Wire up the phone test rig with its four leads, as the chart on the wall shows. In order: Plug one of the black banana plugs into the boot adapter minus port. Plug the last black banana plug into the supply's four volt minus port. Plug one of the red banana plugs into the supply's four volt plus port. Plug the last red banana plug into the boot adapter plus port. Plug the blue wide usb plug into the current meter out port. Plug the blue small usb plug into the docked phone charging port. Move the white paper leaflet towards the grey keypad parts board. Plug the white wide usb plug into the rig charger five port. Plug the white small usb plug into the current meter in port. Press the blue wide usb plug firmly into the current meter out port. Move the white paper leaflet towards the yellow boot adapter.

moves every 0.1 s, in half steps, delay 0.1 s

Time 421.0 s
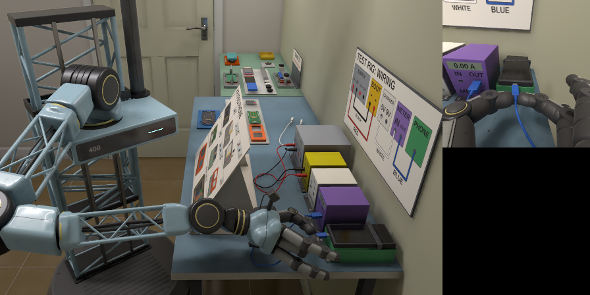C530 R557660419597525502502501400005t500484658i530594677m500512661r470594676e376635404

hold
R500500498
hold
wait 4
Re502494498
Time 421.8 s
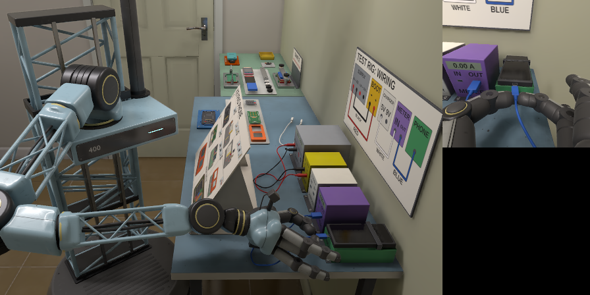C530 R557660419597525502502501400005t500484658i530594677m500512661r470594676e376635404

Re502484496
Re505472493
Re505472493
R500502502e507474493
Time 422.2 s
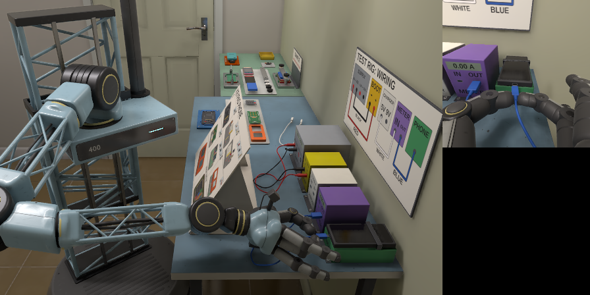C530 R557660419597524502502501400005t500484658i530594677m500512661r470594676e376632404

R500500502500502498500e500492498
R500500502500502496500e498512504
R498500500501502494500e495526507
R500500500501502494500t500504499m500493496
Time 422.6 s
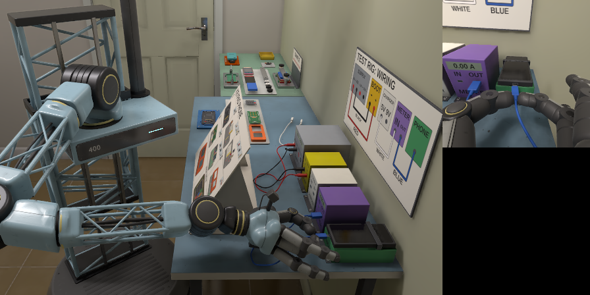C530 R557660419597523501501501400005t500484658i530594677m500512661r470594676e376630403

R500500500499502494500
R500500502498502496500
R500500500500502496500
hold
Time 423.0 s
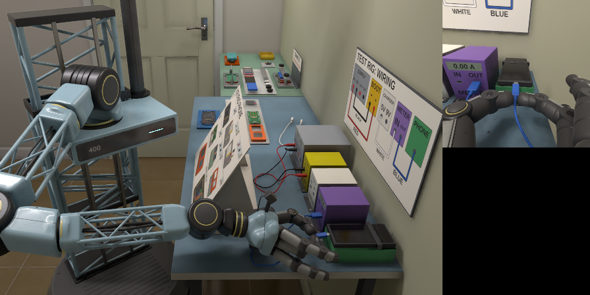C530 R557660419598520500499501400005t500484659i530594677m500512661r470594676e375636405

hold
hold
R496502502
R494502503
hold
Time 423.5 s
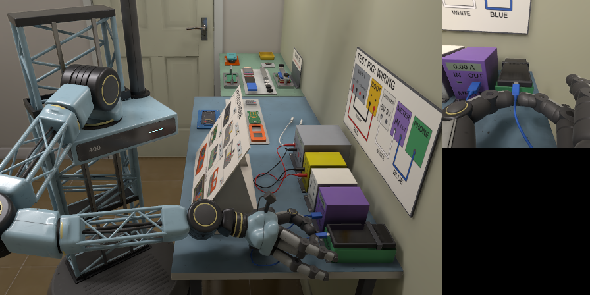C530 R557660419598519499499501400005t500484659i530594677m500512661r470594676e375638405

hold
hold
R500498500499498506500
R500498500501498512500
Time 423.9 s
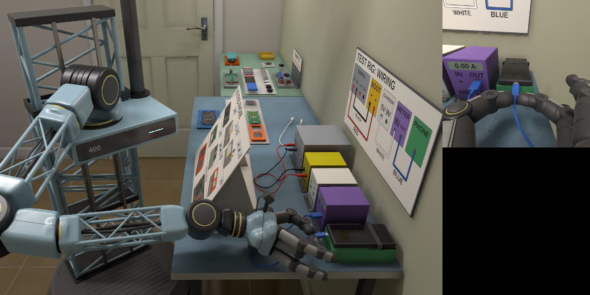C530 R556660419598519499499501400005t500484659i530594677m500512661r470594676e374638406

R502496500500496516500t500505497m500492496
R502500500500496516500t500504497m500493496
R500498498498496516500t500505497m500491496
R502498500498496514500t500504497m500493496
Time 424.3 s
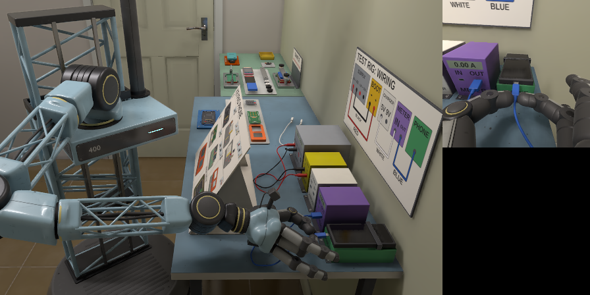C530 R556660419596527501501501400005t500484659i530594677m500512661r470594676e377622401

R502496500499496512500t500505497m500491496
R502500500501498510500t500504497m500493496
hold
R500498500500500504500
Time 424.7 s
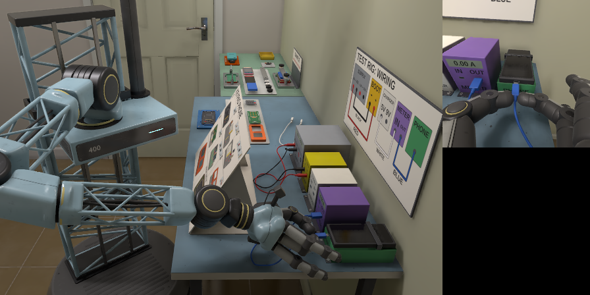C530 R557660419593536503503501400005t500484658i530594677m500512661r470594676e382607399

hold
R500498500
hold
hold
R502500498
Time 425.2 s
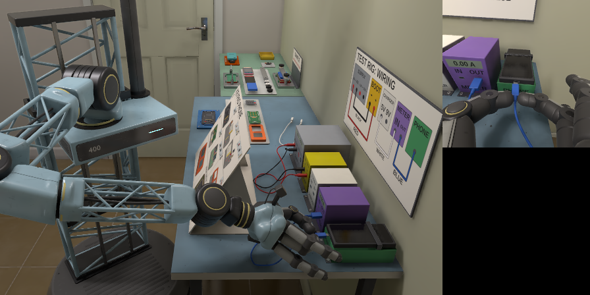C530 R557660419593537503503501400005t500483658i530594677m500512661r470594676e383604399

hold
R502498498
hold
hold
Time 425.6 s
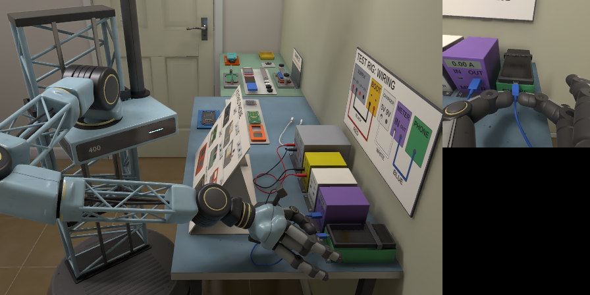C530 R557660419593537503503501400005t500483658i530594677m500512661r470594676e383604399

R500500500
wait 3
R502500500
hold
R502500500
hold
R502500500
hold
R504500500
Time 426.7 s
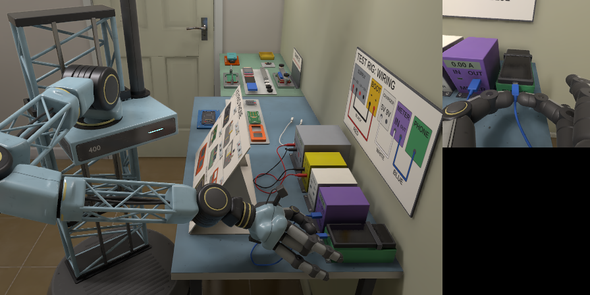C530 R557660419593537503503501400005t500483658i530594677m500512661r470594676e383604399

Rm500492495
Rt500505497m500490494
Rt500506497m500489494
R504500500t500507497m500488493
Rt500508496m500487492
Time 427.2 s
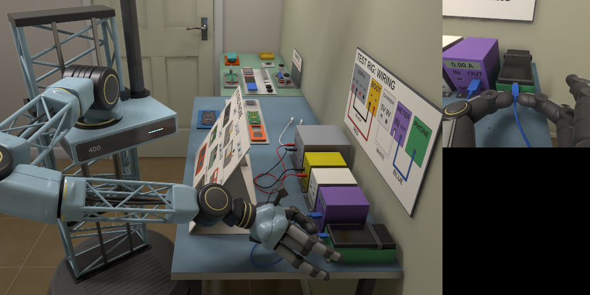C530 R558660419593537503503501400005t500483658i530594677m500512661r470594676e384604399

Rt500509495m500486491
Rt500509495
hold
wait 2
R504500500
